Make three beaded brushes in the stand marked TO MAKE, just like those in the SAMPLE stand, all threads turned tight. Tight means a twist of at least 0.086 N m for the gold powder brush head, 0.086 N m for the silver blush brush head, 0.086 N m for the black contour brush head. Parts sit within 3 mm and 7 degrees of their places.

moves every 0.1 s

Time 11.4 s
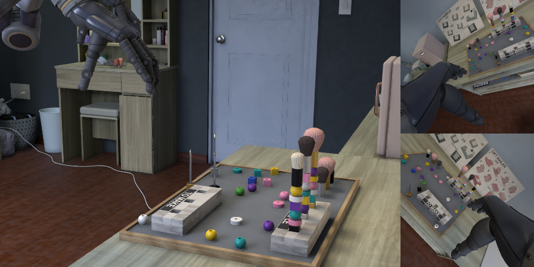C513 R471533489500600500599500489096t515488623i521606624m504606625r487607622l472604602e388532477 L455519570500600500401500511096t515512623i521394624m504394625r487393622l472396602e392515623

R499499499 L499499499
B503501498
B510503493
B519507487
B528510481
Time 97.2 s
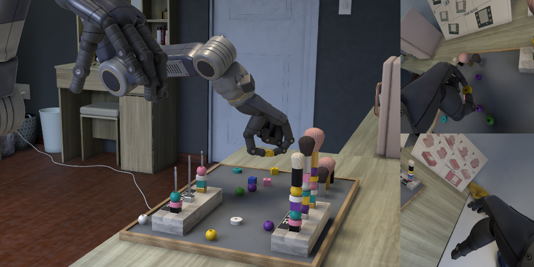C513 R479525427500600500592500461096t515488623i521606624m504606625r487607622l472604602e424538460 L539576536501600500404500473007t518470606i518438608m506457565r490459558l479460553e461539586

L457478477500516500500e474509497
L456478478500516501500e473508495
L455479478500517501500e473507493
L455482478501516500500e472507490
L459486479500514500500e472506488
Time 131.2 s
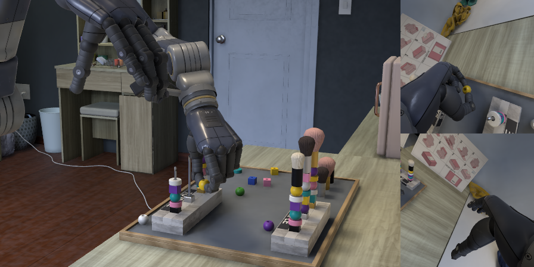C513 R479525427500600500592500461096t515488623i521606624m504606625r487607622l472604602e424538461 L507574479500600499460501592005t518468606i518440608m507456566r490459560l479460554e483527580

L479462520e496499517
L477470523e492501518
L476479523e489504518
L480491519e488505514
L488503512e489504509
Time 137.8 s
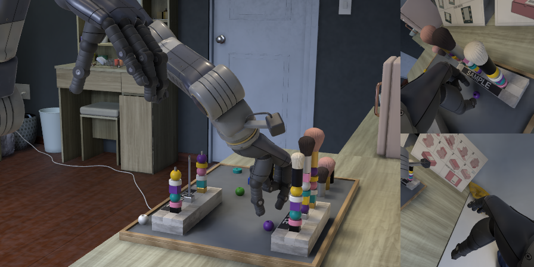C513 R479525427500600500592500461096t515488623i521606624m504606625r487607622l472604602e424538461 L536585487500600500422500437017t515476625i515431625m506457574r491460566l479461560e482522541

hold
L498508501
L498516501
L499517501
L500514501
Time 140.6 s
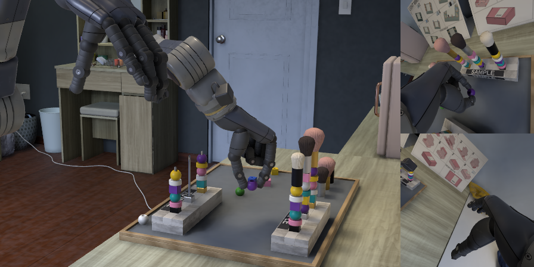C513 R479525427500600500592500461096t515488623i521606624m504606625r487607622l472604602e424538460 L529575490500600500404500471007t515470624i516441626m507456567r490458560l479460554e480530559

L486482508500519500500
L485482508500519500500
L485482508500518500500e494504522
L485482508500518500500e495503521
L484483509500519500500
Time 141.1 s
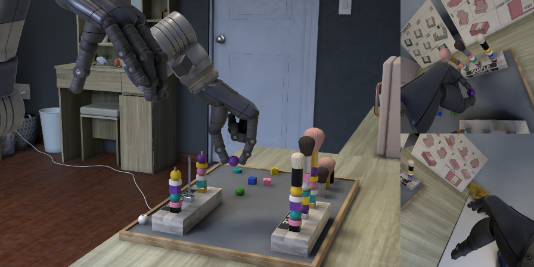C513 R479525427500600500592500461096t515488623i521606624m504606625r487607622l472604602e424538461 L520565495500600500401500510007t515470624i516441626m507456567r490458559l479460554e476533571

L484484509500519500500
L484484509500519500500
L483484509500519500500
L482485509500519500500e494500517
L482486509501518500500
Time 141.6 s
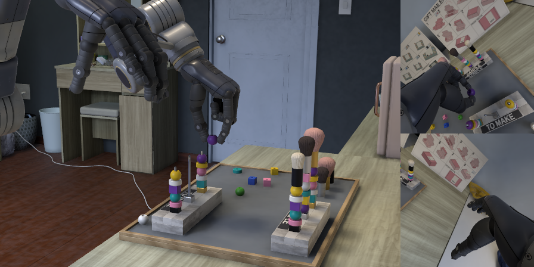C513 R479525427500600500592500461096t515488623i521606624m504606625r487607622l472604602e424538460 L511556499501600500411501545007t515470624i516441626m507456567r490458559l479460554e470536581

L482487510501518500500
L481491511500519501500
L480497511500519501500
L483505509500516500500
L489514505500510500500
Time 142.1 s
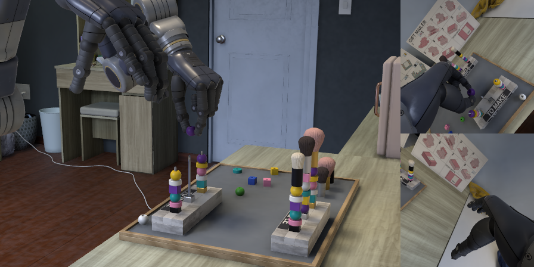C513 R479525427500600500592500461096t515488623i521606624m504606625r487607622l472604602e424538460 L502555504501600500429501571007t515470624i516441626m507456567r490458559l479460554e463537590

L495515502
L498508501500501501500t501494499l500499500
hold
hold
hold
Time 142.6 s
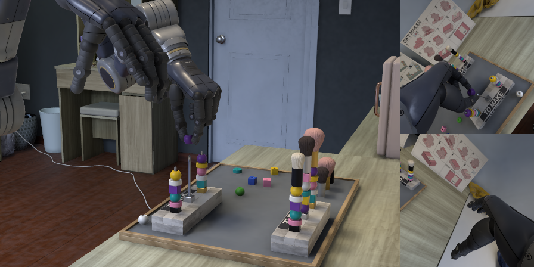C513 R479525427500600500592500461096t515488623i521606624m504606625r487607622l472604602e424538460 L501558505500600500431500572007t516470624i516441626m507456567r490458559l478459554e459538592

L499507501e500499503
L500513501e496500504
L500513500
L499511500
L499510500
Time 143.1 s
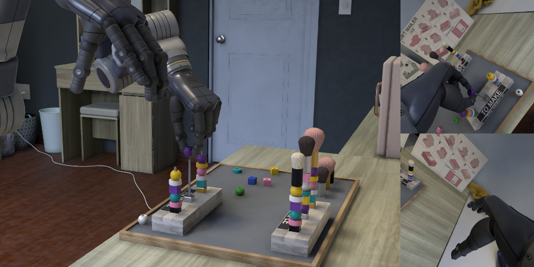C513 R479525427500600500592500461096t515488623i521606624m504606625r487607622l472604602e424538460 L502564505500600500431500572007t516470624i516441626m507456567r490458559l478459554e457538593

L499511501
L499519501
L499526501
L499529500
L499529500
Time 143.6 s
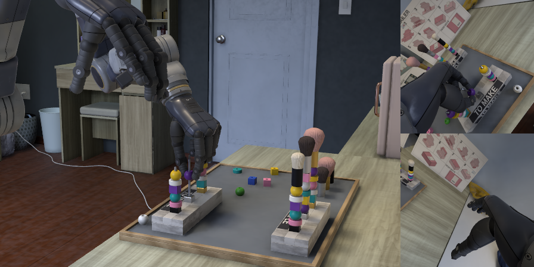C513 R479525427500600500592500461096t515488623i521606624m504606625r487607622l472604602e424538460 L502577504500600500431500572007t516470624i516441626m507456567r490458559l478459554e454538595

L499524500
L499517501
L499508501
hold
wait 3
Lt501497499i500503499
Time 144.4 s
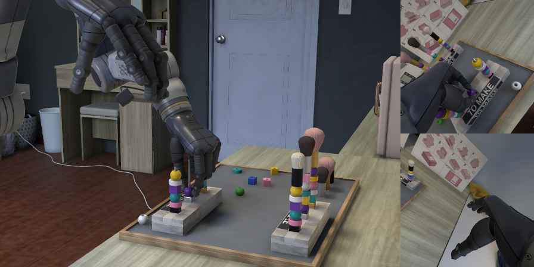C513 R479525427500600500592500461096t515488623i521606624m504606625r487607622l472604602e424538460 L502583505500600500431500572007t516470624i516441626m507456567r490458559l478459554e453538596

L499498500t500501500i500501500
Lt500502500i500499500
L499498500t500503500i500497500
L499498501t500503500i500496500
L499496501t500504500i500492500m500500502r500500502l500500501
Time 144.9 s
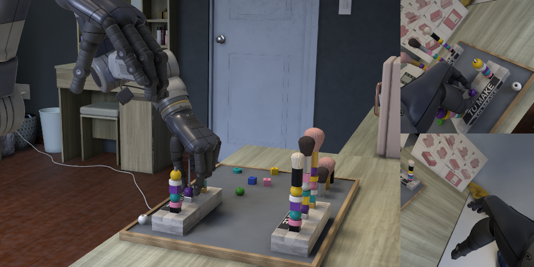C513 R479525427500600500592500461096t515488623i521606624m504606625r487607622l472604602e424538460 L502582505500600500431500572012t516474624i516438626m507456567r490458559l478459554e453538596

L499488501t499501500i499494500m500501503r500501504l501502503
L499477500m500502504r500501505l500501504
L499466500m500501504r500501504l500501504
L500459502l500500502
L505463509500497500500r500500502l500500502
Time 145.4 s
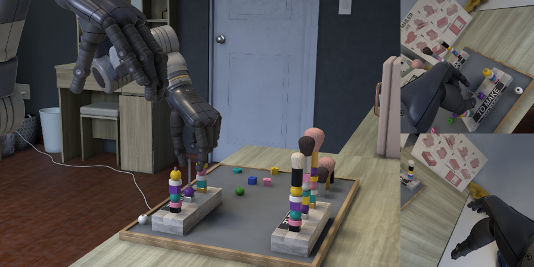C513 R479525427500600500592500461096t515488623i521606624m504606625r487607622l472604602e424538460 L502568505500600500431500572015t515475624i515432626m507458572r490460565l478461558e455538594

L512473518500494500500m500499502l501500501
L520485530500489500500
L527494539500485500500
L529500542500484500500
L529505542501484500500
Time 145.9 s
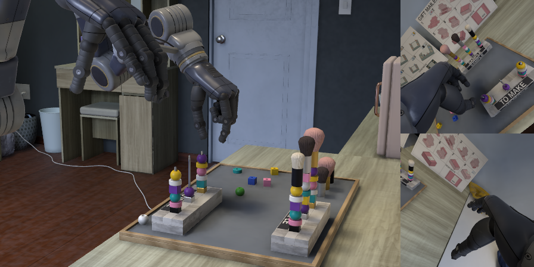C513 R479525427500600500592500461096t515488623i521606624m504606625r487607622l472604602e424538460 L513561521500600499417500556016t515475624i515432626m507457574r490459566l479461559e452537598

L529508542501484500500
L530510541501484499500
L529511540500484499500e494499505
L528513540500483500500e496499504
L528514540500483500500e498499502
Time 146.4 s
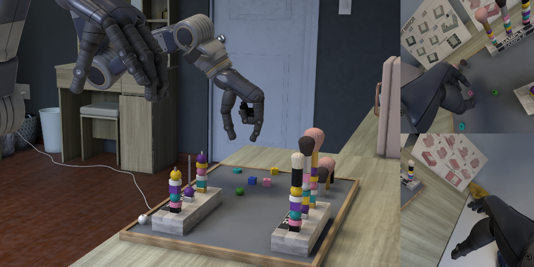C513 R479525427500600500592500461096t515488623i521606624m504606625r487607622l472604602e424538460 L530567544500600500404500528016t515475624i515432626m507457574r490459566l479461559e448537601

L528515540500484499500e501499501
L528517539501484499500
L527519539501484500500
L525521536500484500500
L523522533500485499500
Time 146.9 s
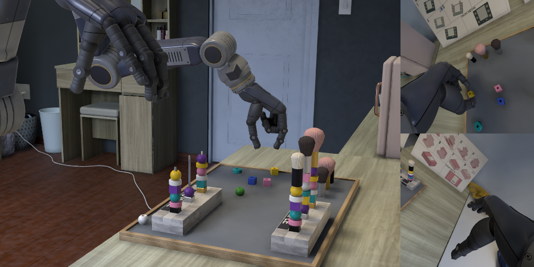C513 R479525427500600500592500461096t515488623i521606624m504606625r487607622l472604602e424538460 L545577565499600500400499497016t515475624i515432626m507457574r490459566l479461559e450536601

L515521523500491499500e506498500
L507519512e503498501
L502511504e502500500
Le501501500
hold
